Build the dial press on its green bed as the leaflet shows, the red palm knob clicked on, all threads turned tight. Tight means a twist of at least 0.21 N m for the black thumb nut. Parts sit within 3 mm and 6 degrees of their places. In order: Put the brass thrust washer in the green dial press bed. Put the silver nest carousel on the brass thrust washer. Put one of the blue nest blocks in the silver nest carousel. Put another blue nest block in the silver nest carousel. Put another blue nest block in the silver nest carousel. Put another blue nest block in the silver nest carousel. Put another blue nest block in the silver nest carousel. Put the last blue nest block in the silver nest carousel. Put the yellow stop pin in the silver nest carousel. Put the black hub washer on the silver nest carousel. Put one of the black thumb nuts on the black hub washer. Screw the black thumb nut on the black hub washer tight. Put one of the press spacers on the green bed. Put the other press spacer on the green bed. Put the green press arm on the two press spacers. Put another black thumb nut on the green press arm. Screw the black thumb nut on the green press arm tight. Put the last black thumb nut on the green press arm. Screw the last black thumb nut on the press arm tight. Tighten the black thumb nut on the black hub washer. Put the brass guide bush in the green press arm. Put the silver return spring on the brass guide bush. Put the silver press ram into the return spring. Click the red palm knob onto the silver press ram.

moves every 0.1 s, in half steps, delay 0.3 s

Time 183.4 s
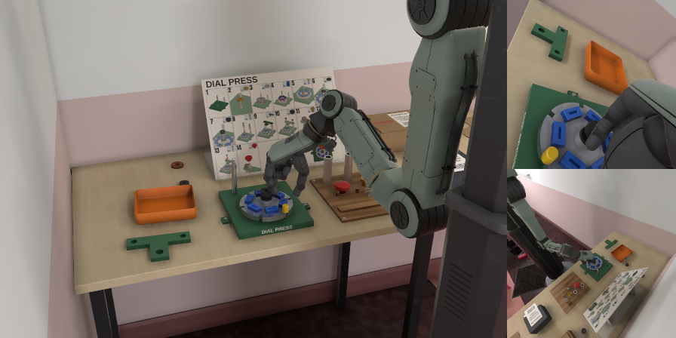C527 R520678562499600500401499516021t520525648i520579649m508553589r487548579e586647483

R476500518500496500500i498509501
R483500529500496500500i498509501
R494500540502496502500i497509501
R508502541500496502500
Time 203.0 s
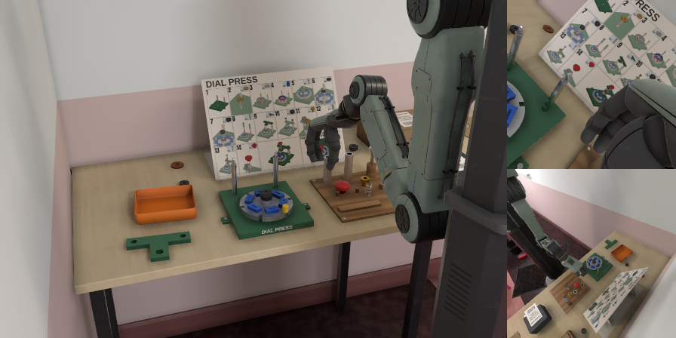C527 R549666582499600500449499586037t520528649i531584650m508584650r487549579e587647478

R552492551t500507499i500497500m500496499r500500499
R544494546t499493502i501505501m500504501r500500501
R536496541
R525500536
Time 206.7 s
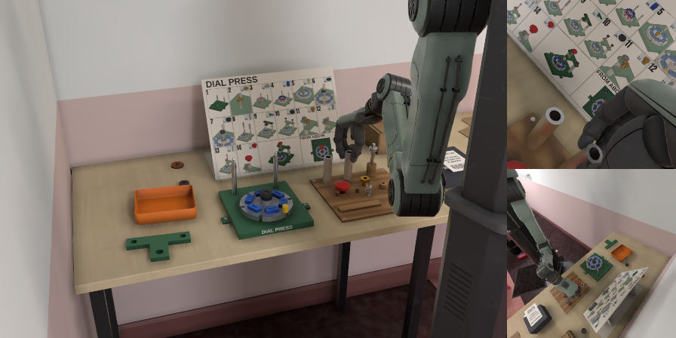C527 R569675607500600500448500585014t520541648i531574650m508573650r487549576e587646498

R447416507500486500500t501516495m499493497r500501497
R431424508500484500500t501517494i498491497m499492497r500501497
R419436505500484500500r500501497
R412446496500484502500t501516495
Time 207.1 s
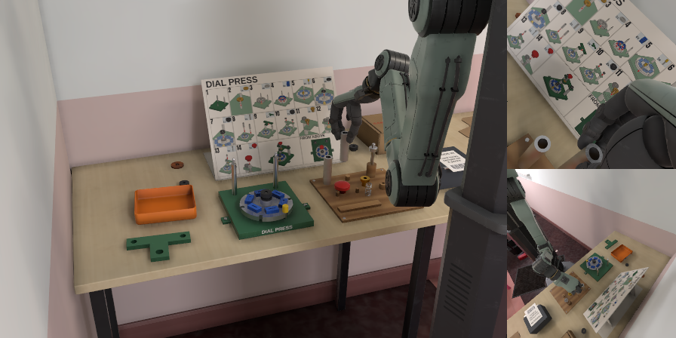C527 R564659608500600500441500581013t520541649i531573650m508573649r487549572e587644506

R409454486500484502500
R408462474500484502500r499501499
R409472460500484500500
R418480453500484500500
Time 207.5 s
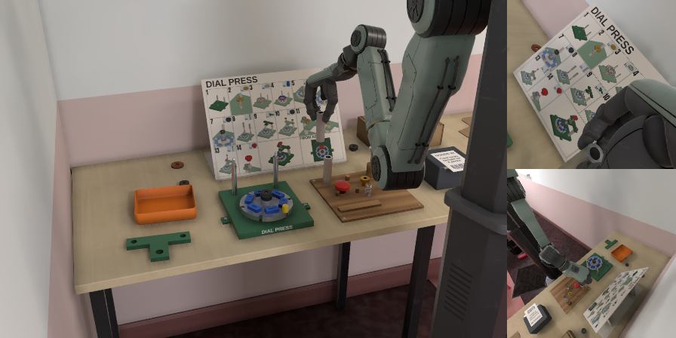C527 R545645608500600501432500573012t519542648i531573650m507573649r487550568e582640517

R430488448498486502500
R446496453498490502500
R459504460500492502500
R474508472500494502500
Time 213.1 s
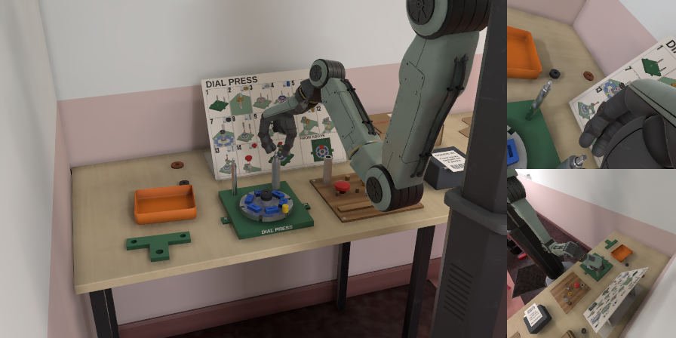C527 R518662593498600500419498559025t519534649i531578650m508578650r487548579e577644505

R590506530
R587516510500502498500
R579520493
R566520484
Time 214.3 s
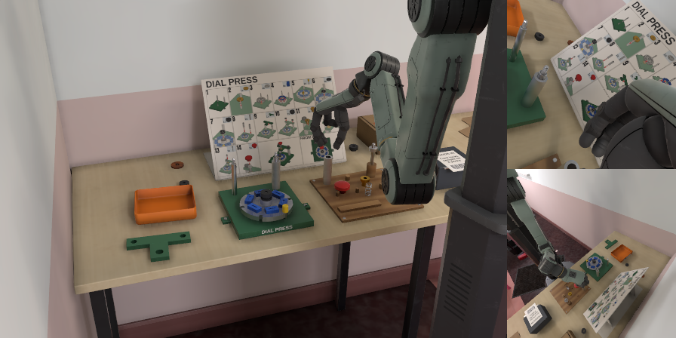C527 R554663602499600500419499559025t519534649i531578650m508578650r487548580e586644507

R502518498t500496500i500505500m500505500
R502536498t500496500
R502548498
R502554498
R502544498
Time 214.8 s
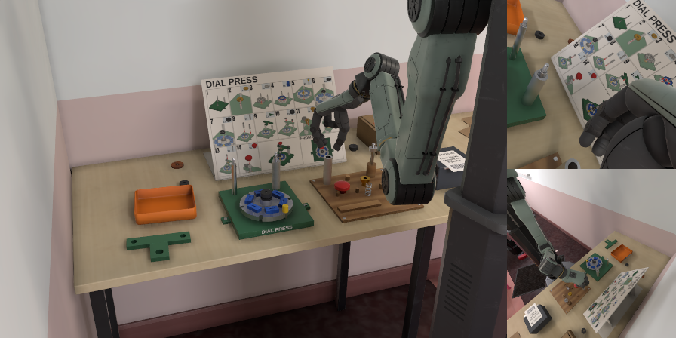C527 R554665602500600500419500559028t519532649i531580650m508580650r487548580e586644507

R502530496
R502514496
R500504498
hold
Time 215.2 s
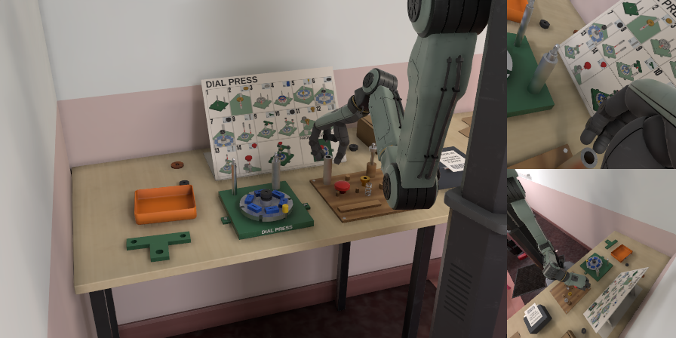C527 R554675602500600500419500559034t519530649i531583650m508583650r487548580e586645503

hold
R502500498t500503500i500499500m500498500
Rt500506500i500496500m500495500
R502500498
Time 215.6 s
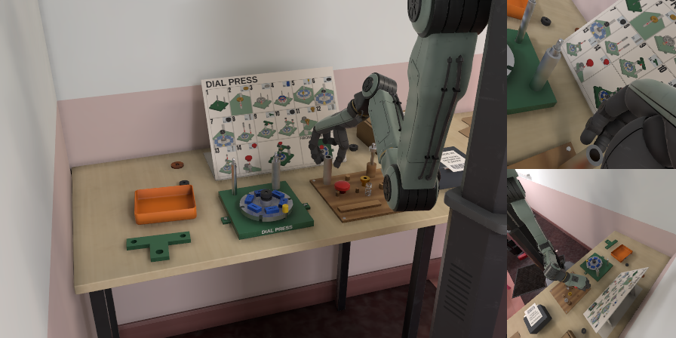C527 R554677602500600500419500559034t519530649i531583650m508583650r487548580e586645502

Rt500505500i500496500m500495500
R502500498t500504500i500496500m500495500
Rt500504500i500496500m500495500
Rt500504500i500495500m500495500
Rt500499500i500495500m500499500
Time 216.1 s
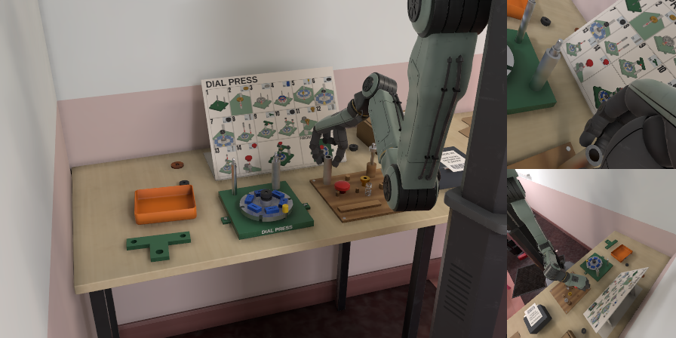C527 R554677602500600500419500559024t519536649i531579650m508578650r487548580e586645502

Ri500495500
Rt501505499i500499500m500497499
Rt501514497i499498499m499494498r500501497
Rt502516495i499497498m499493497r500500496
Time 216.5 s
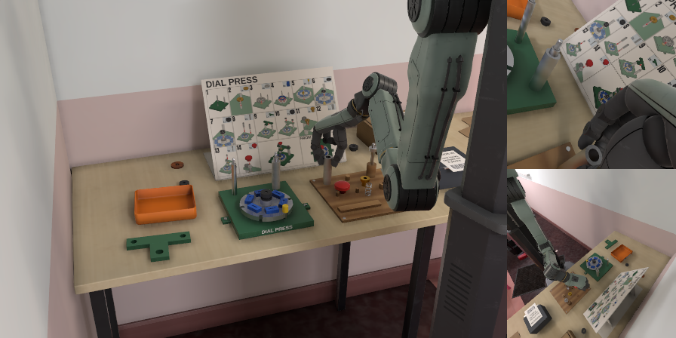C527 R554677602500600500419500559017t519537649i531574650m508574650r487548580e586645502

R502498498t501514496i499495498
R502486498i499494498m500492497r500500497
R500472496i499493498r500500497
R493460491i499492498r500500497
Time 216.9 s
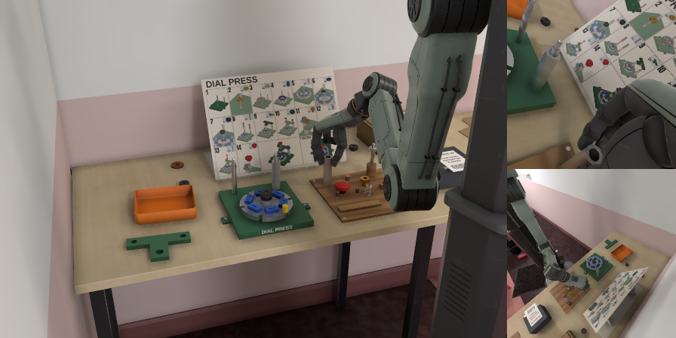C527 R554677602500600500419500559015t520540649i531573650m508574650r486549577e586645502

R483452482t501514496m500492497r500501497
R465448469t501516495i498492497r500501497
R446448455t502517495i498491497m500491496r500501497
R434450450r500501497
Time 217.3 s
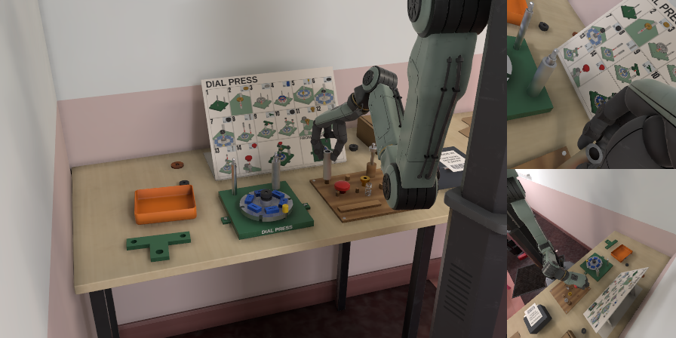C527 R553671602500600500419500559014t519540648i531573650m508573650r487548573e586645504

R426452449
R420456453
R415458458r500502498
R413458466
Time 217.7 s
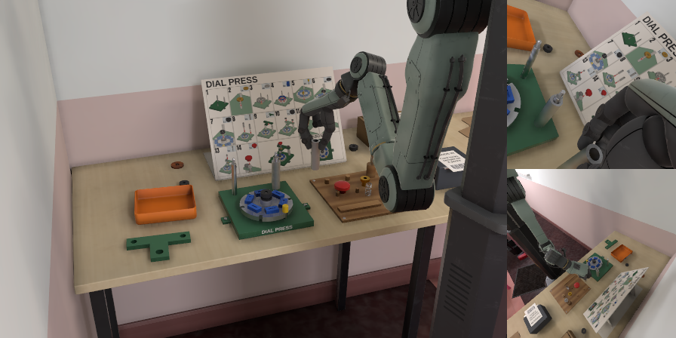C527 R542659593500600500419500559013t519540648i531572650m508573650r486550570e583645502

R410460472
R405464482
R405468490
R412472494
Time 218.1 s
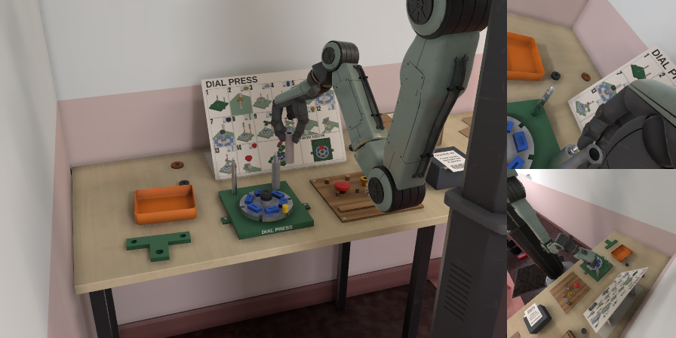C527 R522649585500600500419500559013t519540648i531572650m508573650r486552567e578644504

R420478499
R434484502
R447492503
R466500503
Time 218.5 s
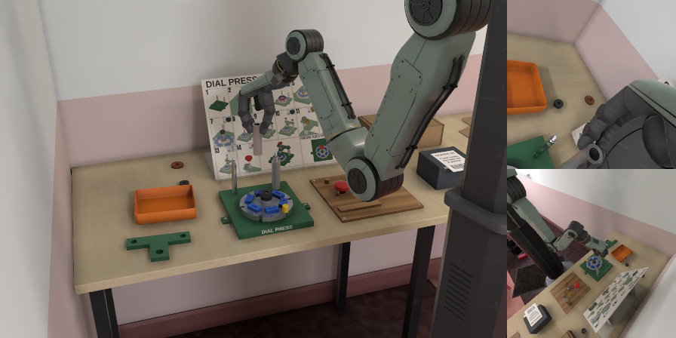C527 R501642583501600500419501559013t519540648i531572650m508573650r486552567e567641511

R480504500
R492504499
hold
hold
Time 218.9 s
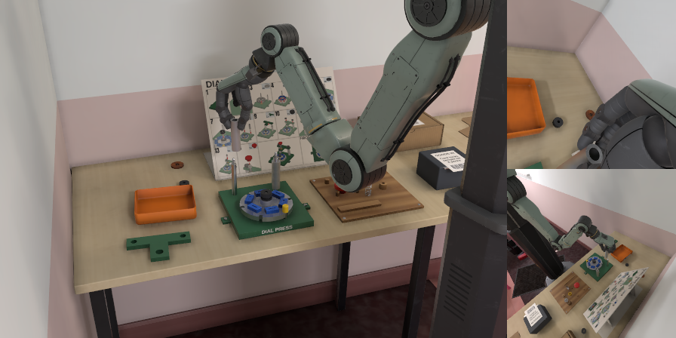C527 R489640584501600500419501559013t519540648i531572650m508573650r486552567e559637515

Rt504517495
hold
R502508496
R502520496502500502500
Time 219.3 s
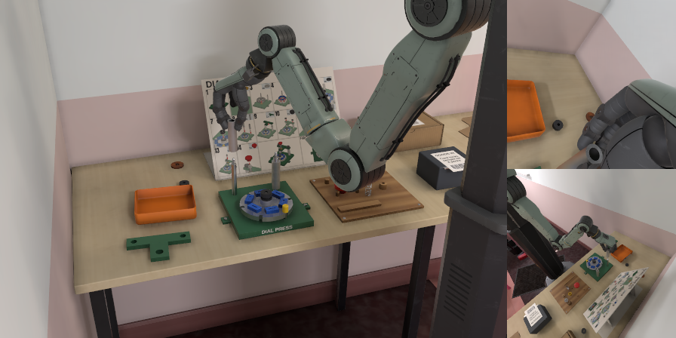C527 R487640584500600500419500559013t519540648i531572650m508573650r486552567e559637515

R502530496504500502500
R504536496
R502534496
R502524498
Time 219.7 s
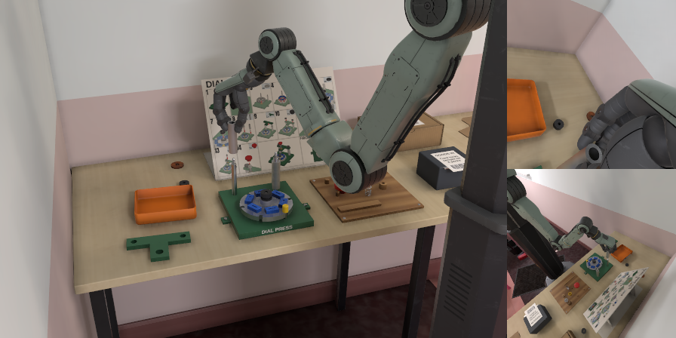C527 R487643584499600500419499559013t520540648i531573650m508573650r486552567e560638514

R502518498
R502512498
R502508496
R500506496
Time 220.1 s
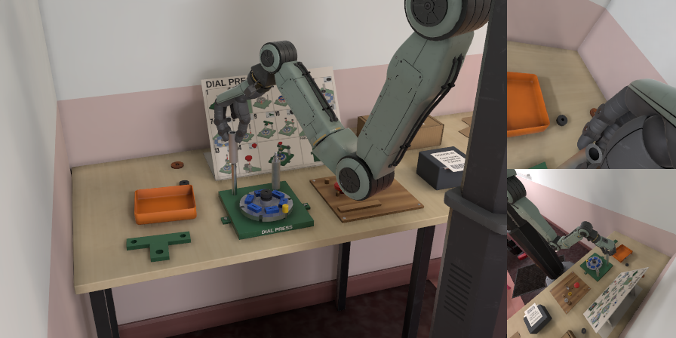C527 R488649584499600501419498559013t520540648i531573650m508573650r486552567e563640510

R500504498
hold
R502502498
hold
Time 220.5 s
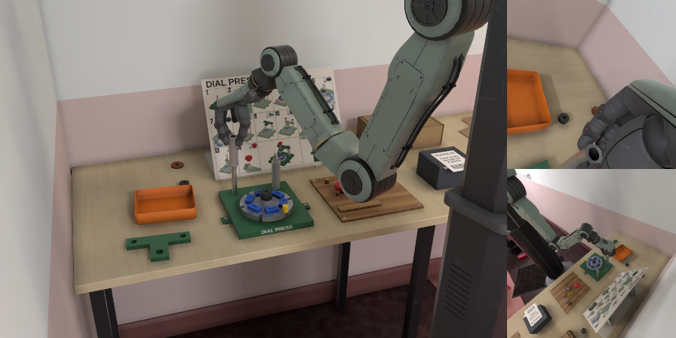C527 R488651584499600502419498559013t520540648i531573650m508573650r486552567e564641509

hold
R500512496
R500526496
R502542498
R502554498
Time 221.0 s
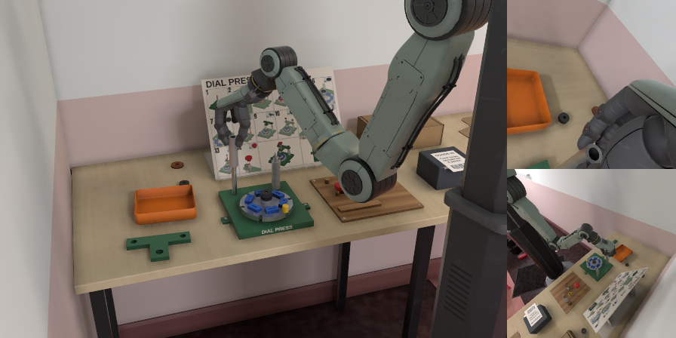C527 R488652584499600502419498559013t520540648i531573650m508573650r486552567e564641509

R502558498
R502558496
R502552496
R502542496
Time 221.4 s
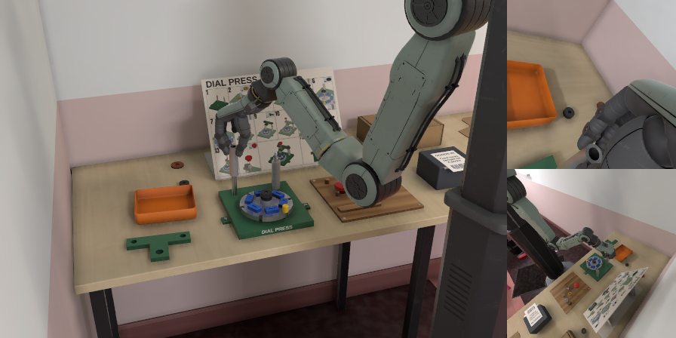C527 R488661584499600501419499559013t520540648i531573650m508573650r486552567e566642506

R502530496
R502520498
R502510498
hold
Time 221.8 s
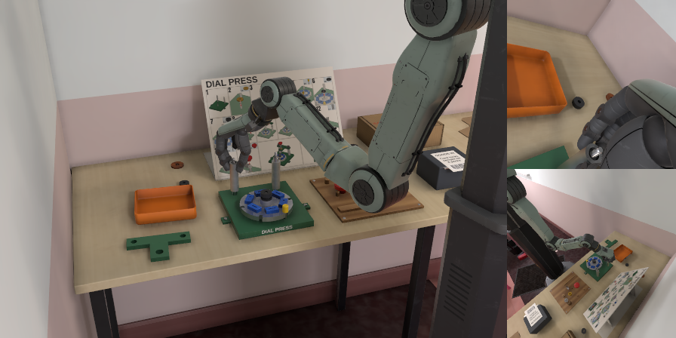C527 R488672584499600501419498559013t520540648i531573650m508573650r486552567e569643502

hold
R500502496t501508498i499495499m500495499
Rt499500500i500499500m500499500
Rt500499500i500501500m500501500
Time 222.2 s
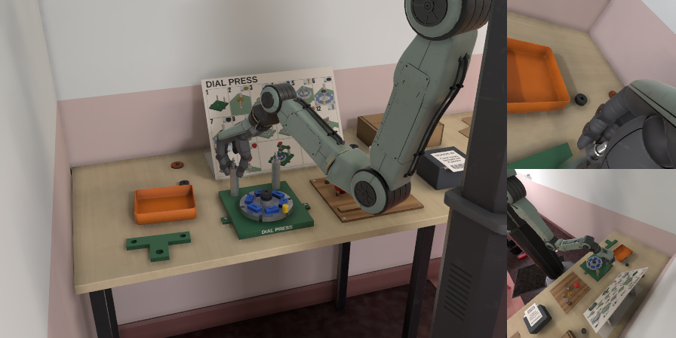C527 R488675584499600502419498559013t520540648i531573650m508573650r486552567e570644502

hold
Rt501500500i500501500m500501500
Rt500499500i500501500m500501500
Rt500496500i500504500m500504500
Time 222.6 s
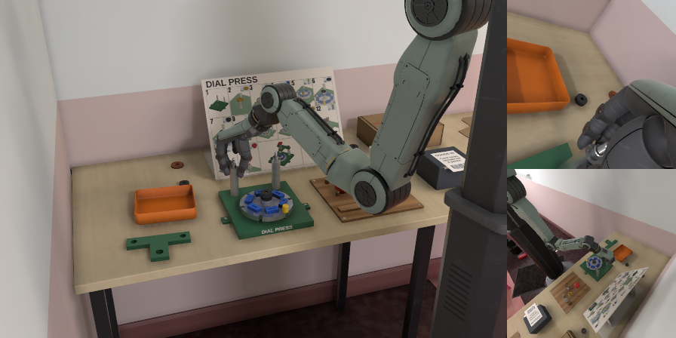C527 R488675584499600502419498559016t519539649i531574650m508574650r486552567e570644502

Ri500505499m500505499
Ri500503499
Ri499500500m500501500r500498504
R502492498r500498506
R502482498r500499506
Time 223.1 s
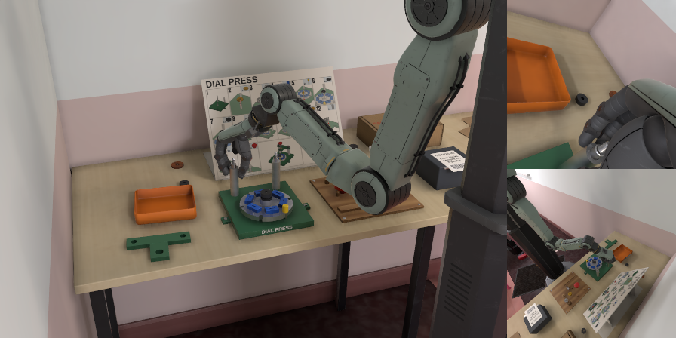C527 R488675584499600502419498559024t519535649i531578650m508579650r486552567e570644502

R500468498m500499500r500499507
R500456498500504500500r500499506
R491458493500508500500r500498505
R473470484500512500500r500499503
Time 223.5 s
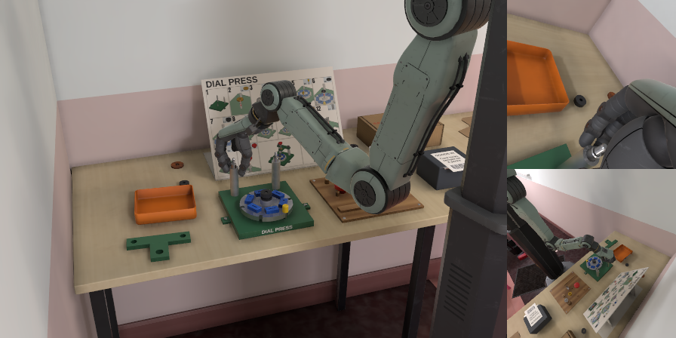C527 R488672584499600502419498559025t519535649i530578650m508579650r486550573e570643502

R454484470500516500500
R438494456500520500500
R427502445500522500500
R423510437500524500500
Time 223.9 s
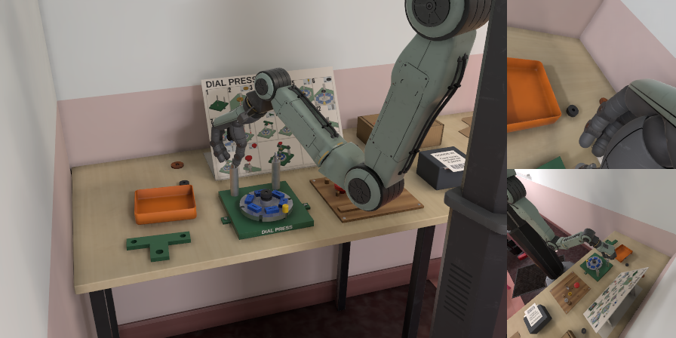C527 R485664582499600502423498564024t519535649i530578650m508578650r487548579e567643504

R426516431500526500500
R430518428500528500500
R437520422498528500500
R443522417498526500500
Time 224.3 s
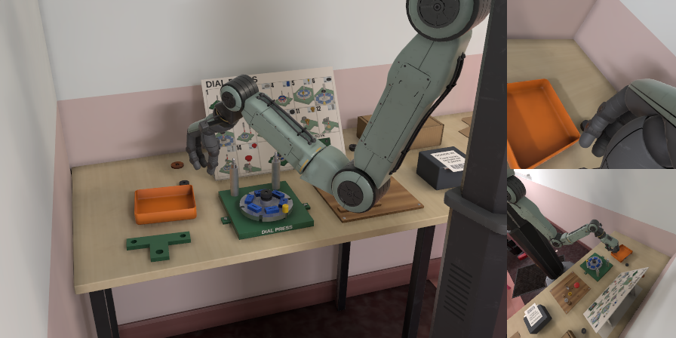C527 R467665570500600501437499578024t519535649i530578650m508578650r487548580e559641501

R449526413500526500500
R458528410500526502500
R465528415498524502500
R473528421498522500500
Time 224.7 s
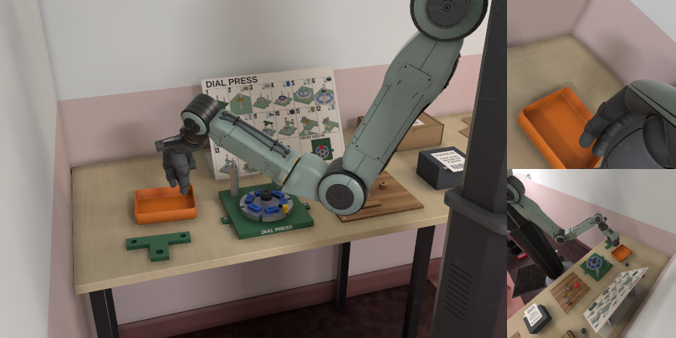C527 R453669553501600501455500589024t519535649i530578650m508578650r487548580e550639496

R478526432498520500500
R485526444498516500500
R492522459500512500500
R496518476500508500500
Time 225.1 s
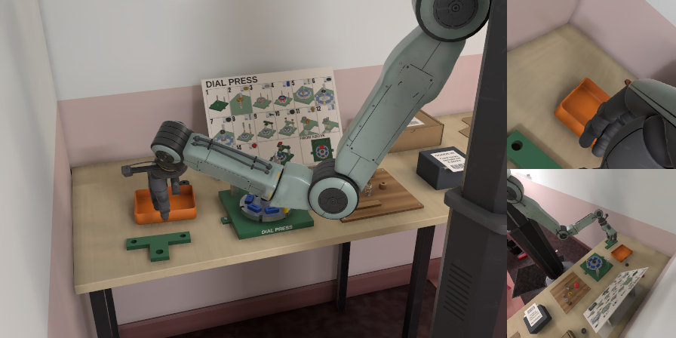C527 R445675535500600501473500596024t519535649i530578650m508578650r487548580e544637489

R499512488
hold
R502502498
hold
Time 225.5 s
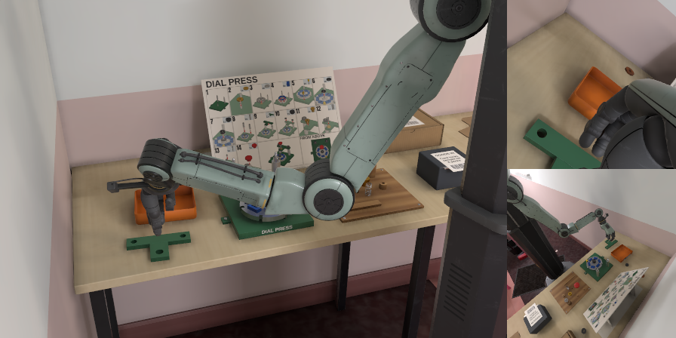C527 R443680527500600500481500598024t519535649i530578650m508578650r487548580e540636486

hold
R502502496t500496500i500504500m500503500
R502504498t500493500i500507500m500507500
R500506498t500490500i500510500m500510500
R500508498t500489500i500511500m500511500
R502508498t500489500i500511500m500511500
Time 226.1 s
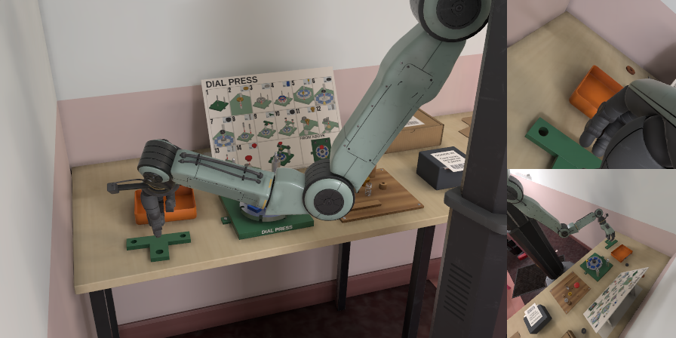C527 R443680527500600500481500598028t519533649i530580650m508580650r487548580e540636486

R502508498t500489500i500511500m500511500
R502510496t500488500i500511500m500511500
R502510496t500488500i500511500m500511500
R502510498t500488500i500511500m500511500
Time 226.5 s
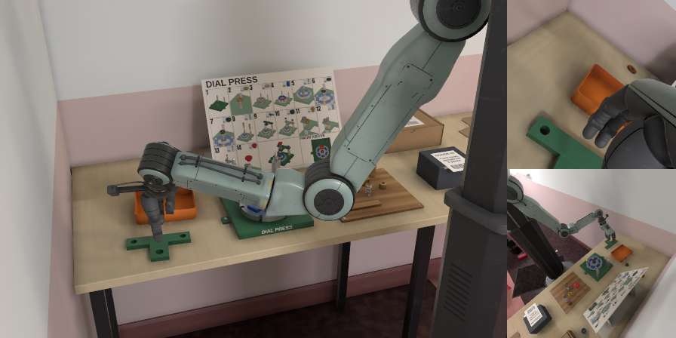C527 R443682527500600500481500598054t519520649i530593650m508593650r487548580e540636486

R500512498t500489500i500511500m500511500
R500514498t500489500i500511500m500511500
R502514498t500491500i500508500m500509500
R502512498m500505500
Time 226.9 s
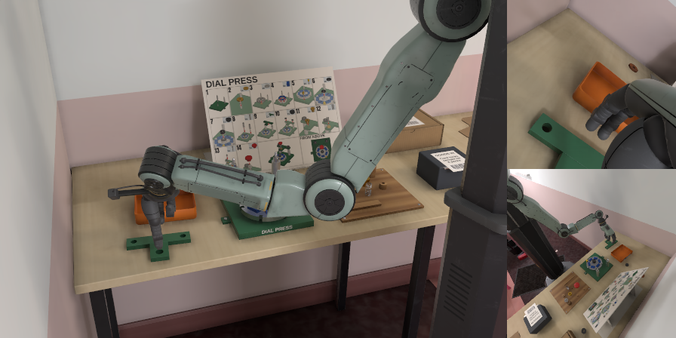C527 R443684527500600500481500598083t519505649i530608650m508607650r487548580e540636486

R502512498
R502512498
R502514498
R500512498
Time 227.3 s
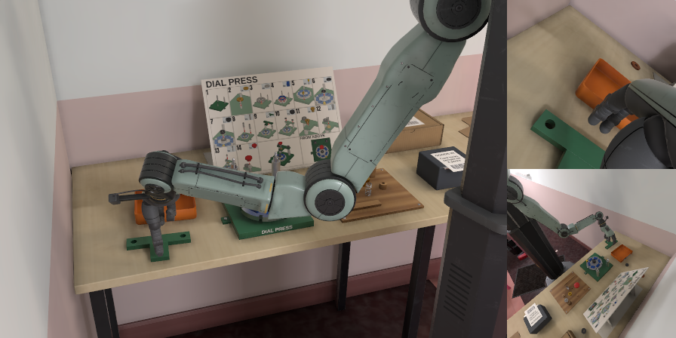C527 R443687527500600500481500598104t519495649i531617650m508618650r487548580e541636486

R502510498
R502510496
R502510496
R500508498
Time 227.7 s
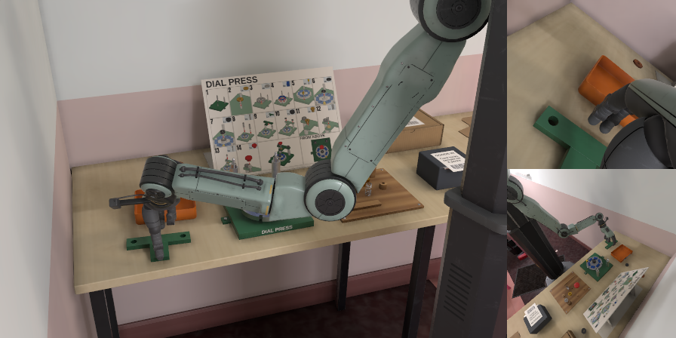C527 R443690527500600500481500598104t519494649i531617650m508618650r487548580e541636486

R500508498
R502506498
R502506498
R502506498
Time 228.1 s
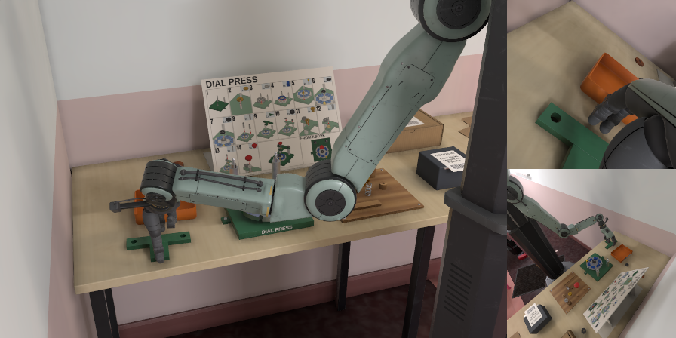C527 R443692527500600500481500598104t519494649i531617650m508618650r487548580e541636486

R502506498
R502506498
R502504498
R502502498
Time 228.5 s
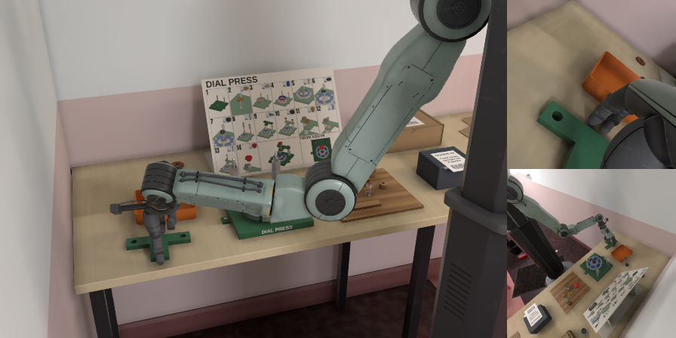C527 R443693527500600500481500598104t519494649i531617650m508618650r487548580e541636486

R502504498
hold
hold
Rt500501500i500499500m500498500
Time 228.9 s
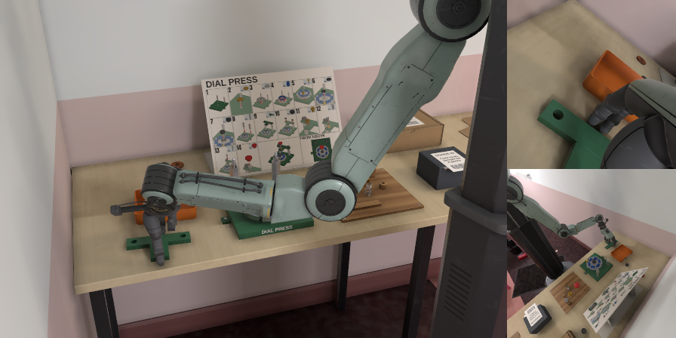C527 R443694527500600500481500598104t519494649i531617650m508618650r487548580e541636486

Rt500504500i500495500m500495500
hold
Rt500503500i500496500m500495500
Rt500503500i500496500m500495500
Rt500503500i500496500m500495500
Rt500503500i500496500m500495501
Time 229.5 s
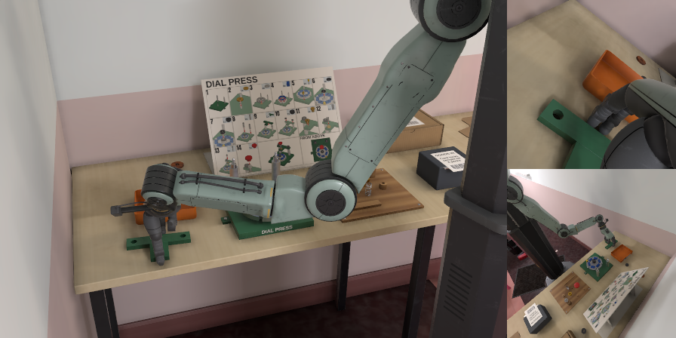C527 R443694527500600500481500598096t519498649i530613650m508614650r487548580e541636486

Rt500500499i500501500m500495501
Rt500498500m500495500
R500502496
Rt500507501i500497500m500498500
Rt501518501i500491501m500494500r500500497
Rt501528500i499487500m500489499r500500496
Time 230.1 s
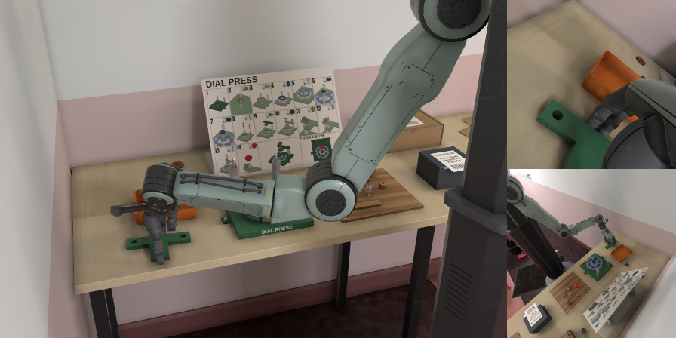C527 R443694527500600500481500598092t519499648i531611650m509610650r487548580e541636486

Rt501527500i499487501m499487499
R502500498i499487500m499486498r500500497
R502488498t501526499m500486499r500500497
R502472498r500500497
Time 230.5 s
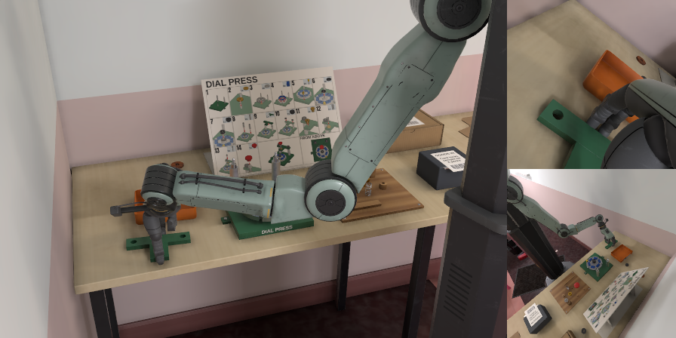C527 R443694527500600500481500598088t519502649i531609650m508609650r487548577e541636486

R508456505r500501497
R517448514r500501497
R536444529500498500500
R552444545r500501497
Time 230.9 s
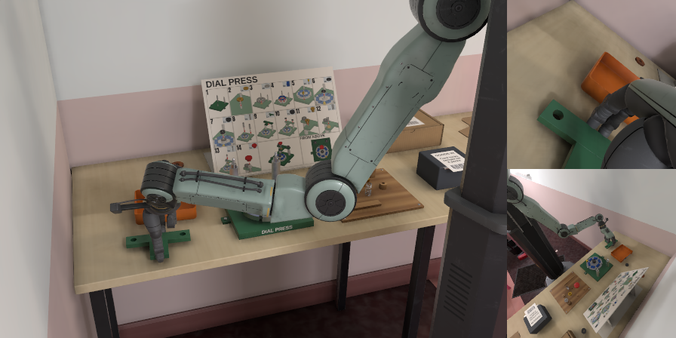C527 R443691527500600500481500598087t519502649i530608650m508608650r487548573e541636486

R564450554500498500500
R567452558500496500500
R571456560r500502498
R571458562502496498500
